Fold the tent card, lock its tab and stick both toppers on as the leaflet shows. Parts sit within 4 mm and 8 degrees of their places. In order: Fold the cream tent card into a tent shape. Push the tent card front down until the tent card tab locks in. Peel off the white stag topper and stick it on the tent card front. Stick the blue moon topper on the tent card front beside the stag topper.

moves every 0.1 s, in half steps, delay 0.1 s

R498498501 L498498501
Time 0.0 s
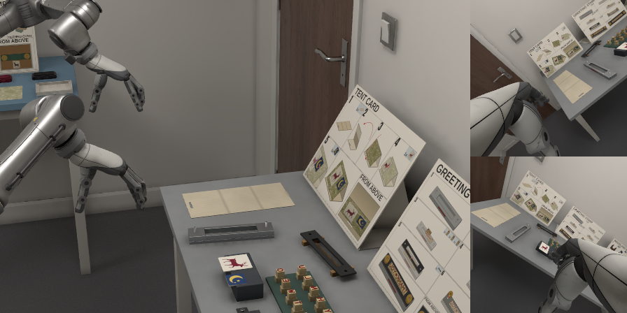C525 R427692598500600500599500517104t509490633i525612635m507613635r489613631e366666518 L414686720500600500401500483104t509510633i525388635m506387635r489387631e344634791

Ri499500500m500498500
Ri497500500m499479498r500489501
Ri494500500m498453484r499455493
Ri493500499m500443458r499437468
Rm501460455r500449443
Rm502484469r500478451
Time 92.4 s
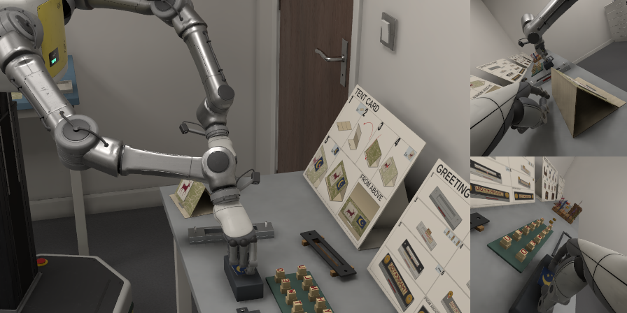C525 R497737604503600498532497405018t516526622i517575624m507547574r489544566e401682655 L482744713500598478467521592000t527415603i531381631m505456570r489459563e447636797

Rt500506499m500500497r500501497
Rt500507498i501492498m500501498r500501498
Rt501511497i502489496
Rt501512497i502487496m500501499r500501499
R498496505t501512497m500500499r500501499
R498492505t501512497m500500498r500501499
R497484503t501512497
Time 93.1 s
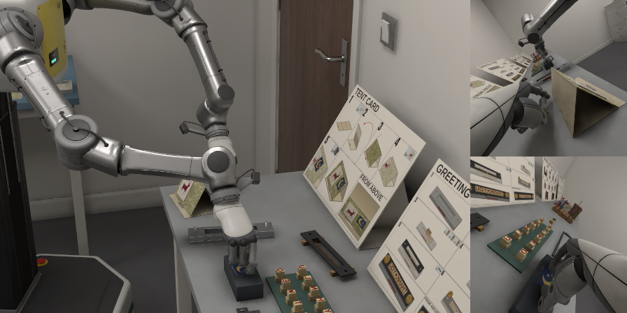C525 R497737604503600498532497405019t516527622i517575624m507548569r489546561e401682655 L482745713500598478467521592000t527415603i531381631m505456570r489459563e447636797

R497478503t501512497r500500499
R497472503t501512496 L497496503
R497472503t501512496
R497470503t501512496
R497470503t501512497
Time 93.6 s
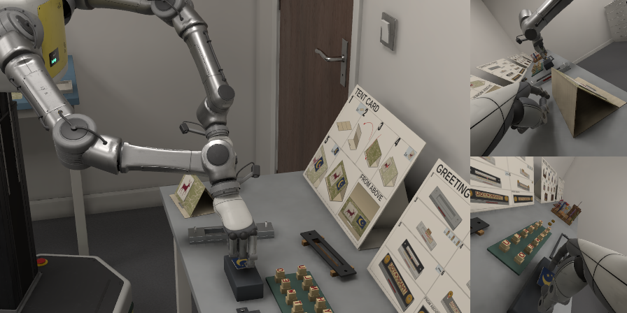C525 R497732605503600498532497405019t516527622i517575624m507548568r489546560e400680654 L482744713500598478467521592000t527415603i531381631m505456570r489459563e447636797

R496478502t500512497
Rt500512497
Rt500512497
Rt500512497
R496492506t500512497
R489464518501500493500t500512497
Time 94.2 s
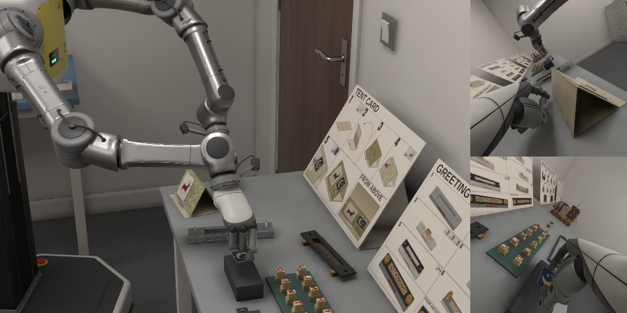C525 R497728605503600498532497405019t516527622i517575624m507548568r489546560e400679653 L482744713500598478467521592000t527415603i531381631m505456570r489459563e447636797

R477436537504500485500t500512497e456500470
R463440563509498476500t500512497e426512461
R448458585512498468500t500512497
R442472596515498465500t500512496
R441476599517500464500t501512496
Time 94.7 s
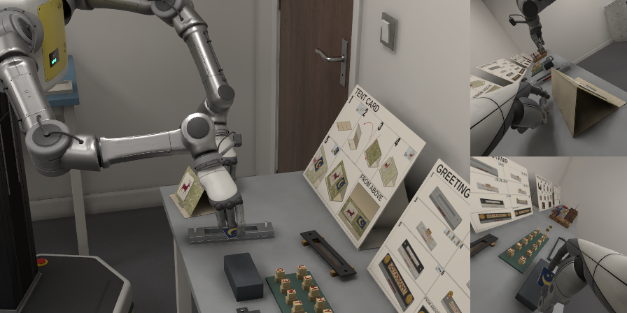C525 R491718616519598503532497405019t516526623i517575624m507548568r489546560e384682645 L482744713500598478467521592000t527415603i531381631m505456570r489459563e447636797

R441478599516498462500t500512496
R441482599514498463500t500512497
R440488600514498463500t500512497e413556522
R439494598516498462500t500512497e414560532
R436502597516498462500t500512497e411568546
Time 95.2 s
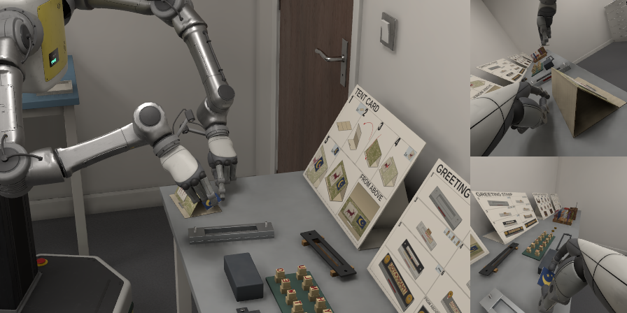C525 R478712641549586514531497405019t516526622i517575624m507548568r489546560e360696646 L482744713500598478467521592000t527415603i531381631m505456570r489459563e447636797

R436508597516498462500t500512497e411574560
R433514596516498462500t500512497
R433518594516498462500t500512497
R433522594516498462500t500512497e396572610 L496498502500498500500
R434526593514500463500t500512497e398564625 L495500502500496500500
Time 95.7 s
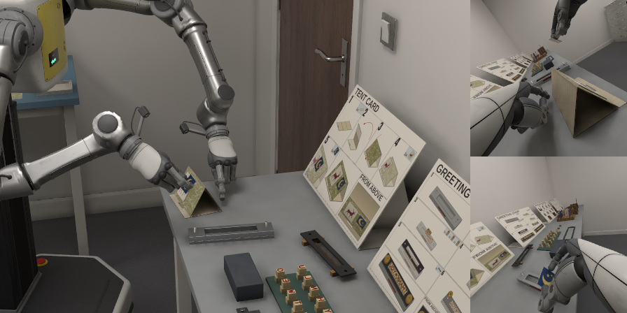C525 R462714665574563524532499405019t516526623i517575624m507548568r489546560e336714663 L482744713500598478467521592000t527415603i531381631m505456570r489459563e447636797

R450534584513500466500t500512496e414554631 L493502503500494500500
R471542572511498471500t500512496e438544626 L494504505500494500500
R502548554505498482500t500512497e479534595 L492508501
R525552535t500512497 L491516500
R533542520t500512497 L490518498
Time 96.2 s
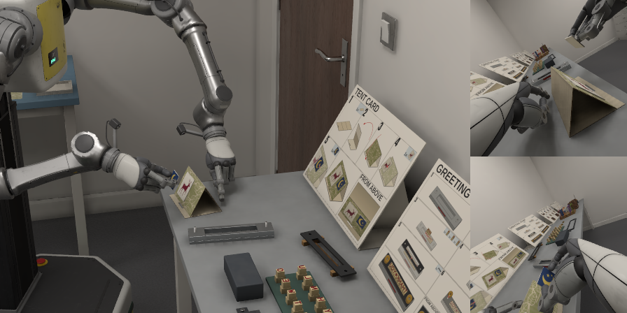C525 R453722684587540529532500405019t516526622i517575624m507548568r489546560e318727693 L481746713501598478464521591000t527415603i531381631m505456570r489459563e447638798

R531532515t500512497 L493516499
R525518513t500512497 L494512501
R521514512t500512497 L495510502i500499499
R514508507t500512496
Rt500512496 L496506502502500499500i500502500
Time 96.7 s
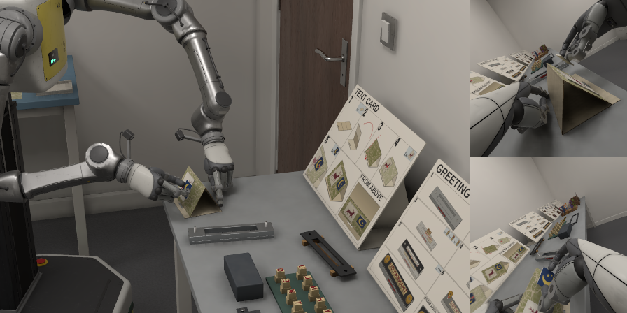C525 R461730688587539529532500405019t516526623i517575624m507548568r489546560e324731700 L480749713501597477464521591000t527415603i531380631m505456570r489459563e447642798

Rt500512497 Li500503501
Rt500512497
Rt500512497
Rt500512497 Li499503502
Rt500512497
R500498500t500512497 Li499504502
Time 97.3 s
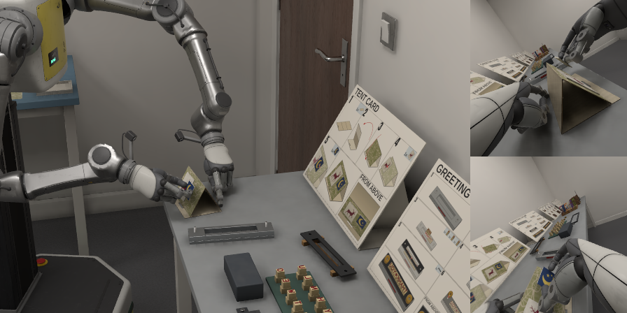C525 R462731688587539529532500405019t516526623i517575624m507548568r489546560e325731700 L480749713502597477464522591000t527415603i531380631m505456570r489459563e448642799

Rt500512497
Rt500512496 Li500504502
Rt500512496 Li500504502
Rt500512497 Li500505502
R502502505501500497500t500514496i502486494 Li499503501
R511508510t501514496
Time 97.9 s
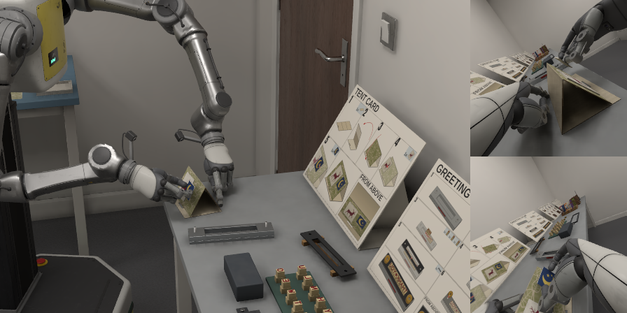C525 R462731688587539529532500405019t516526622i517575624m507548568r489546560e325731700 L480749713502597477464522590000t527415603i531380631m505456570r489459563e448643799

R514512511501500497500t501514496i503485494 Li499504501
R513508509t501514496
R512506508t500514496e513504505 Li499505502
R512502508t501514496e516504502
R511502506t501514496e514502502
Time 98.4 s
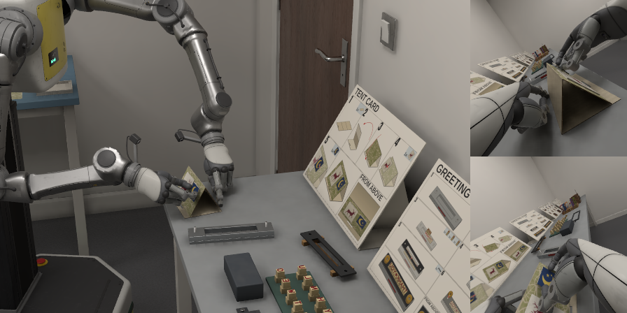C525 R466733690588538529532500405019t516526622i518575624m507548568r489546560e328733704 L480749713502597477464522591000t527415603i531380631m505456570r489459563e448643799

R506502504t500509498i500493498e512502501 Li500506502
R503502503t500506499i500495500e507502501
R503500503t499495503i499506505m500499513r500497511e507502501
Rt499494503m500499509r500498508e506500499
Rt499493503r500499506
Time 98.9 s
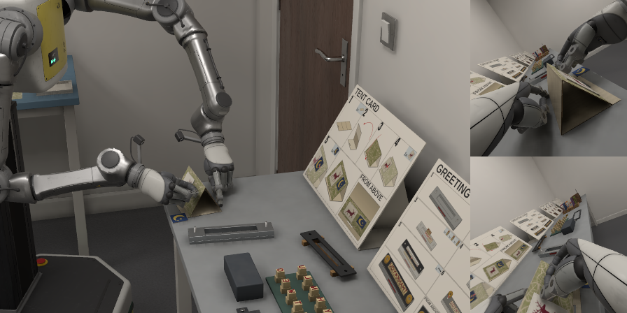C525 R468734691588538530532500405000t519542619i520559620m507547571r489545563e330733704 L480749713502597477464522590000t527415603i531381631m505456570r489459563e448643799

Rt499495503i499505503m500500502r500500503
R501498502t499496503i499505503 L499498503500500500500
Rt499496502i498505502m500500502
R501500502m500500502r500500501
R499500503i499502501
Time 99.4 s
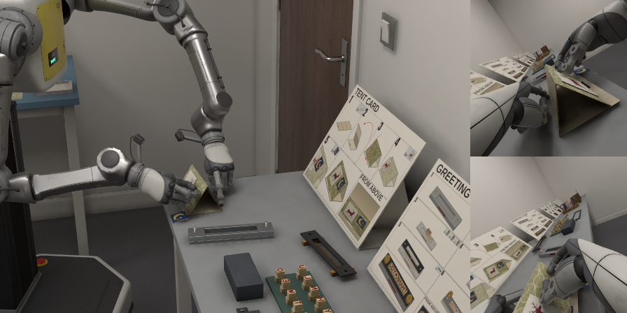C525 R467734690588538529532500405005t517536623i519566624m507547579r489544571e330733704 L480749712502597476463523590000t527415603i531382631m505456570r489459563e448643800

hold
hold
hold
L496500502i501503501
R498498501 L497498503
Rt500500501 L497496503
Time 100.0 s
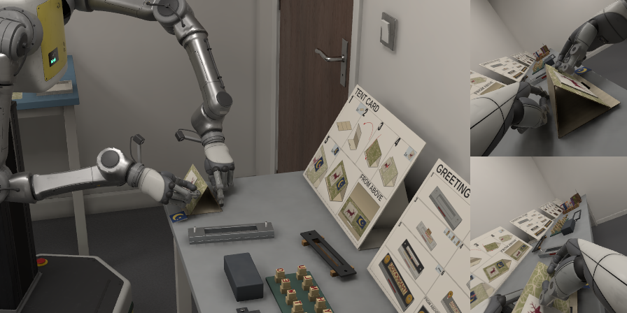C525 R467734690588538529532500405006t517534623i518567624m507547580r489544571e330733704 L480749712502597476463523590000t527415603i531383632m505456570r489459563e448643800

Rt500501500 L497496503
R500500504t500501499i499500500 L500496504i500502500
R504500505t500501499i500499499 L504498505500502500500
R510498507500502500500 L511498504i501500500
R514496507 L514498507500502500500
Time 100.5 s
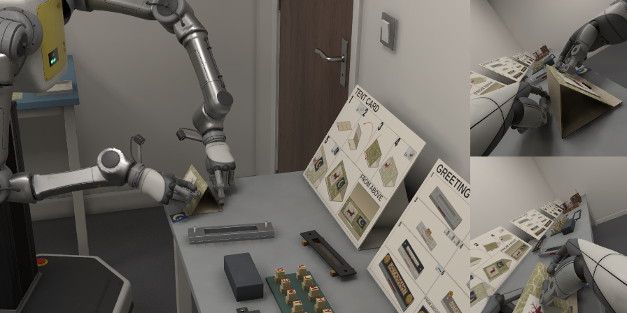C525 R468734691588538529532500405005t517535622i518567624m507547580r489544571e330733704 L481749713501597476464522590000t527415603i531384632m505456570r489459563e448642799

R517498508500504500500e523504503 L519498507500504500500
R519498509e525502497 L520498506i500499500
R519498509500504500500e525502493 L520496506
R519498509i500499500e525500493 L521498508502502499500
R518498510500504500500e526502499 L521498508500504500500i499499500
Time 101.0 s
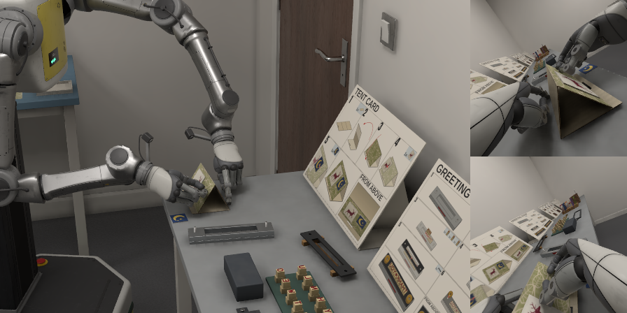C525 R473734692589538527529500404005t517535622i518566624m507547580r489544571e335734705 L486749714501597476466522591000t527415603i532383632m505456570r489459563e446642796

R518498510 L519496507499504498500e496512495
R515498509 L514498507e498512501
R507496506e514498492 L511498506500502500500e498512501
R496492502e502496486 L508492503i501499499e500506500
R483484497499502498500t500498500i500502500e493496484 L506486504
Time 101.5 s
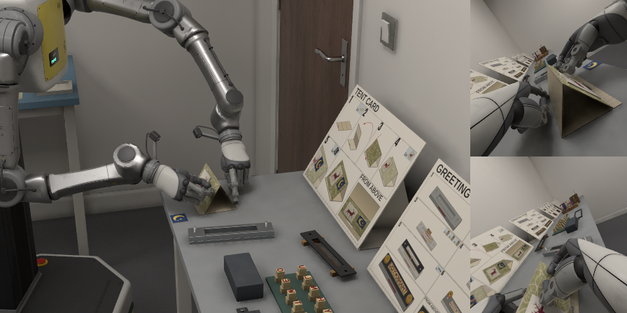C525 R477734694589538526528500404005t517535622i518566624m507547580r489544571e340734705 L491748715500597477468522592000t527415603i531382632m505456570r489459563e446644796

R469472494t499495500i499506500e479494483 L504480505
R457458493t499492500i499509500 L505480506
R457452491t499493500 L506482504
R464454492 L503486503i500501500
R479470496
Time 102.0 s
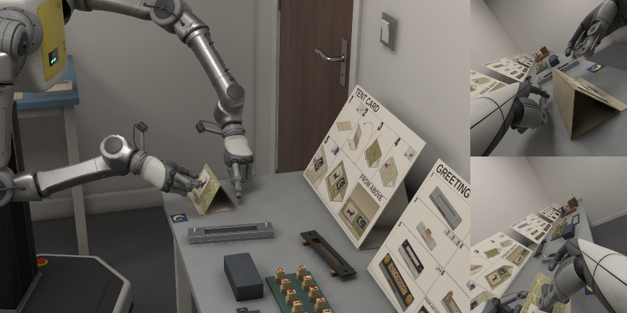C525 R468725691589537525527500404017t516527622i517575624m507547580r489544571e334732700 L493744716500597477468522592000t527415603i531381631m505456570r489459563e446641796

L499496503
hold
hold
R494498496494500516500t500498500i500501500
R490498492490500531500t499496500i499504500e530486440
